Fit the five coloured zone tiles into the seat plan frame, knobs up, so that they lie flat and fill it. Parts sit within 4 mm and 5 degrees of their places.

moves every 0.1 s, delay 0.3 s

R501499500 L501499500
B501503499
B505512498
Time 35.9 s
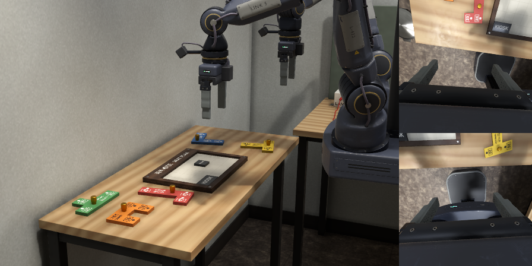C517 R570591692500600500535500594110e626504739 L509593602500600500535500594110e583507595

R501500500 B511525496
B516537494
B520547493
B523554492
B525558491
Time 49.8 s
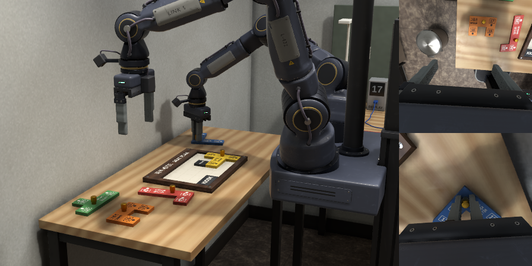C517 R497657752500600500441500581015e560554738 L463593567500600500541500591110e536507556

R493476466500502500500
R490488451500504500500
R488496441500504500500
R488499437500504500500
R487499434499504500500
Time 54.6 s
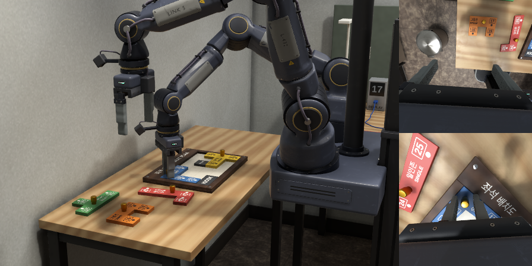C517 R476656653500600500461500592030e529550687 L463593567500600500541500591110e536507556

R501489500 L499510505500499500460
R503481501 L495525512500497500500
R506477504500500500540 L491541520500496501460
R516481512500500500540 L488555527500495501460
R530487522500500500540 L486562530500494500463
R544488533500500500540 L485567532500494500500
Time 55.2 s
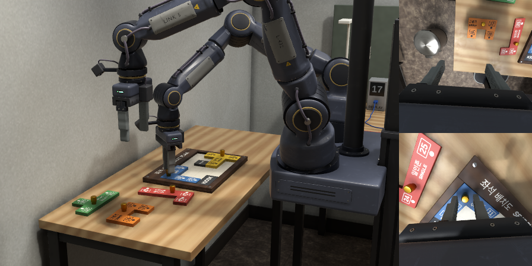C517 R476652653500600500461500592030e530548688 L461599569501600500539500592082e532509557

R554488540500500500540e535468535 L485568532500494501500
R560487543500500500540 L487563529500495501500
R560488543499500500540 L488553524500495501500
R561488544500500499540 L492535516
R560488543500500499500 L496517508500498501500
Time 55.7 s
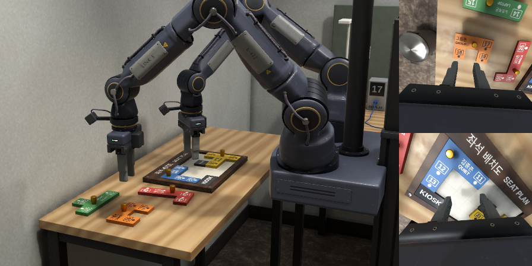C517 R496643668499600500461499592064e542534699 L453635586501600500528500596030e509521565

R561487543 L499506503500499501500
R561487544
R560488544
R558488543
R552489538
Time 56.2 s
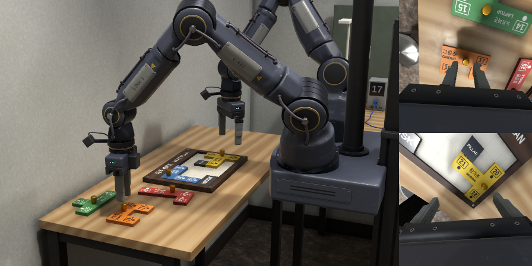C517 R524638688499600500461500592110e569518713 L450648592501600500524500597030e498531572

R545491532
R530494521
R516496512
R506498504
hold
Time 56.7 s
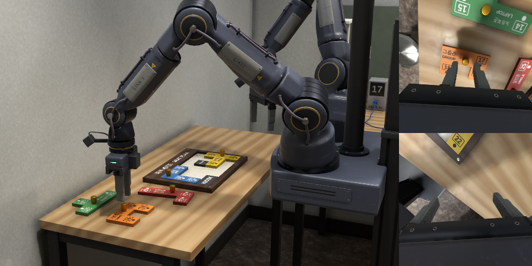C517 R554632710500600499461500592110e598510713 L450648592500600500524500597030e498531572

R500500500
R500500500
hold
hold
hold
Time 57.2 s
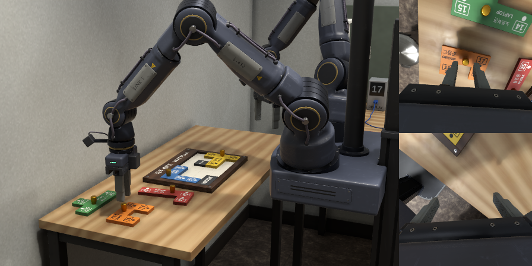C517 R557631712500600500461500592110e602509712 L450648592500600500524500597030e498531572

L502499499
R500500499
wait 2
R501499500
L501504500
L500513500
L500519500
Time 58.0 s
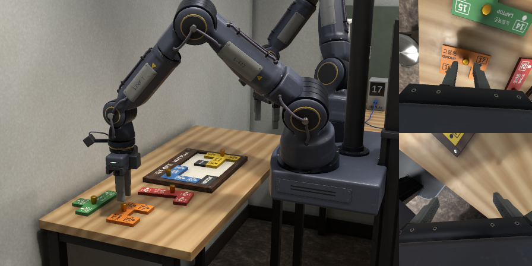C517 R556631712500600500461500592110e602509712 L450648592500600500524500597030e498531572

L500518499
L500513500500500501470
hold
L501500500
hold
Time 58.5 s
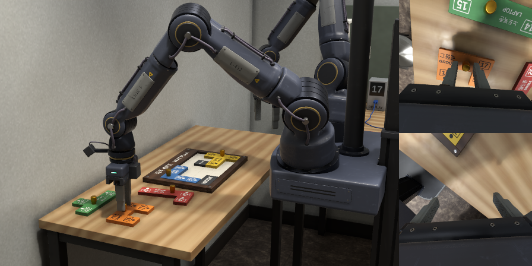C517 R556631712500600500461500592110e602509712 L450655592500600500524500597030e495535573

hold
hold
hold
hold
hold
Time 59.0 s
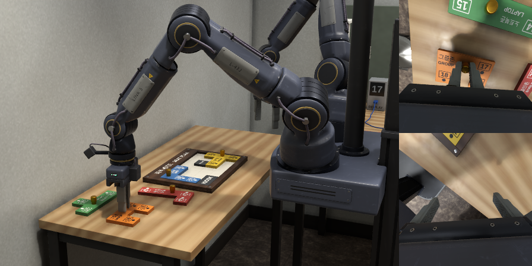C517 R557631712500600500461500592110e602509712 L450656592500600500524500597015e495536574

hold
L501491500
L502481501
L505471506
L509468514
L517477529
L525488542500501499500
L531496551
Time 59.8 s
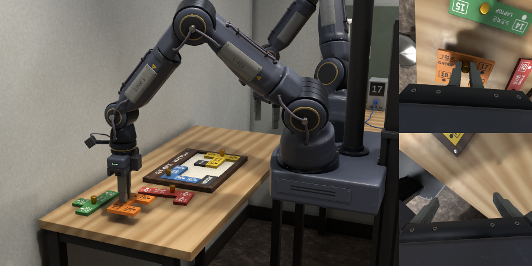C517 R556631712500600500461500592110e602509712 L450650593499600500524500597015e498531573

L534499555
L535500557
L535499557e508498533
L533499555501501500500
L533499555
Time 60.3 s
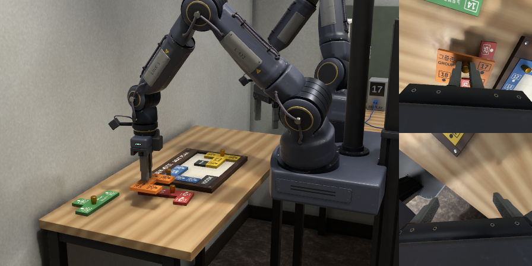C517 R556631712500600500461500592110e602509712 L465644618500600500525500597015e503525585

L533499555
L534499555500501500500
L532502552
L529506548
L522512535
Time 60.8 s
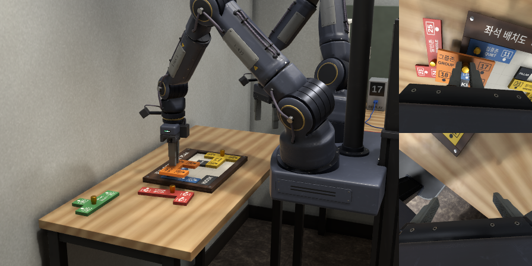C517 R557631712500600500461500592110e602509712 L482644648500600500526500597015e509524604

L513515519
L505513508
L502508502
hold
hold
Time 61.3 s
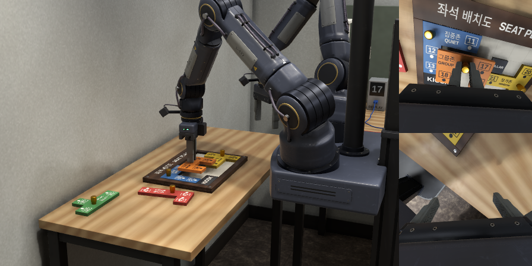C517 R557631712500600500461500592110e602509712 L494649667500600500526500596015e514529621

L500499499
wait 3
L500500499
L499500499
L499502498
L500503498
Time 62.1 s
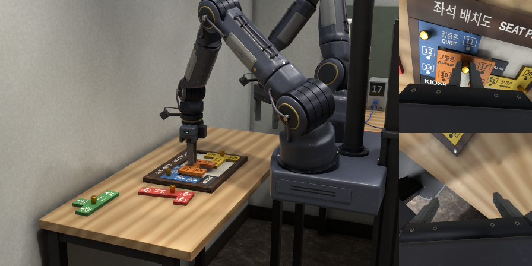C517 R557631712500600500461500592110e602509712 L494651667500600500527500596015e513531622

L501505499
L501505499
L500505499
L500505499
hold
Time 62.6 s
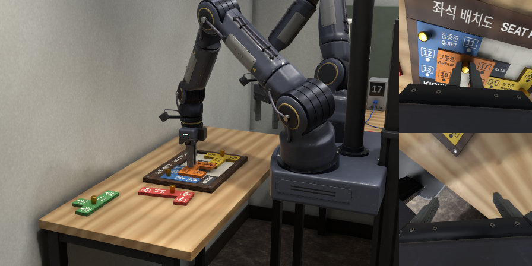C517 R557631712500600500461500592110e602509712 L493652667500600500527500596015e513532623

L501501499
hold
hold
L501501499500500500515
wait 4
L500499499
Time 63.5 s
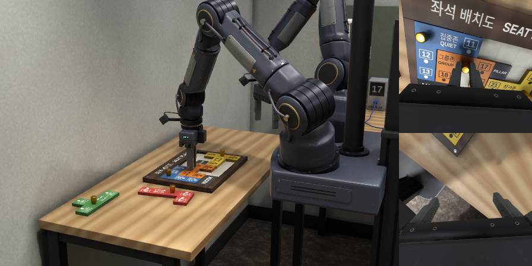C517 R557631712500600500461500592110e602509712 L493654667500600500527500596015e512533624

L500496499
L500491499
L501486498
L500482497500498500500
L498483489500492500500
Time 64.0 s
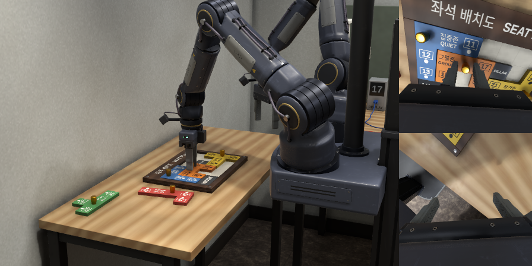C517 R557631712500600500461500592110e602509712 L493654667500600500527500596030e512533624

L494490477500483500500
L489496463500473500500
L485498452500466500500
L484499444500463500500
L484500442500462500500
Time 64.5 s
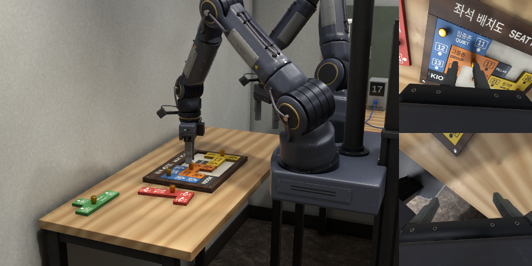C517 R557631712500600500461500592110e602509712 L492647662500600500514500599030e514527619

L484502445500463500500
L486503452500466500500
L489502463500473500500e494498485
L494501478500483500500e496499491
L498500490500492500500e498500496
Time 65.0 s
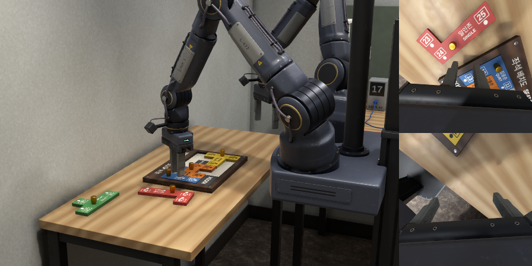C517 R557631712500600500461500592110e602509712 L484647635500600500451500587030e513522607

L500500496e500501500
Le500501501
hold
hold
L501509500
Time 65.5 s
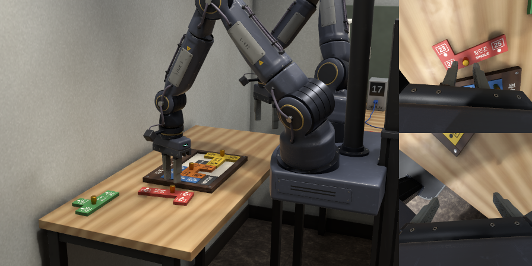C517 R557631712500600500461500592110e602509712 L480648624500600501428500569030e512521603

L501518500499500501500
L500520500
L500516500500500500470
L501509499
hold
hold
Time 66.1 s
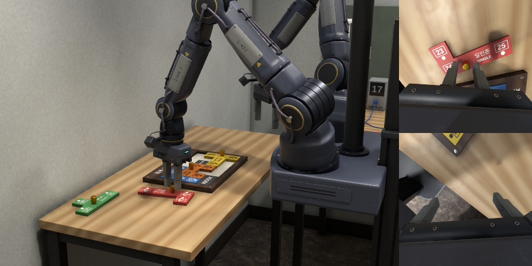C517 R557631712500600500461500592110e602509712 L480654624500600499428500569030e509525606

hold
hold
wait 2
L500491500
L501481501500501500500
L505472505500507500500
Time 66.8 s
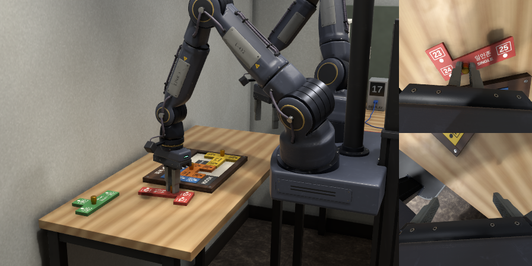C517 R557631712500600500461500592110e602509712 L480657624500600500428500569015e508527607

L511469511500516500500
L521477524500529500500
L530488536500541500500e510494505
L537497544500549500500
L539499547500551500500
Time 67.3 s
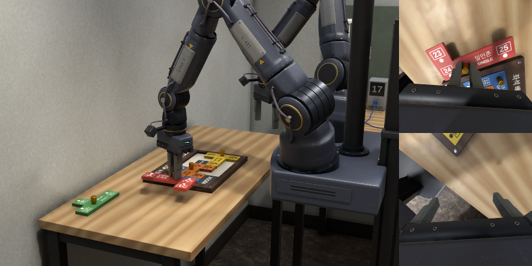C517 R557631712500600500461500592110e602509712 L483645627500600500440500580015e514520604

L541499549501553500500
L539500548501551500500
L538502546500550500500
L533506540500545500500
L525511529500535499500
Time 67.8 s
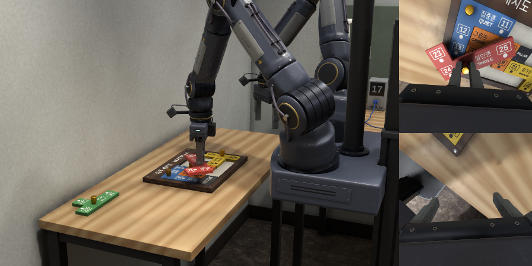C517 R557631712500600500461500592110e602509712 L502644652500600500526500596015e519519611

L516515517501523499500
L507513507501511500500
L502508502
L500504500500500500500
hold
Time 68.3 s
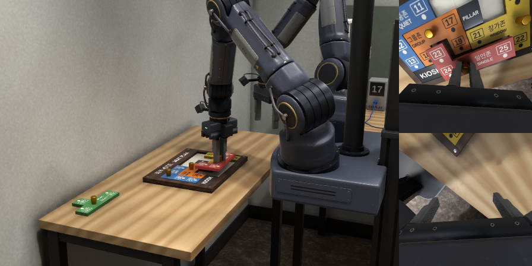C517 R557631712500600500461500592110e602509712 L516649668500600500579500562015e519526622

hold
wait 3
L500499498
hold
hold
hold
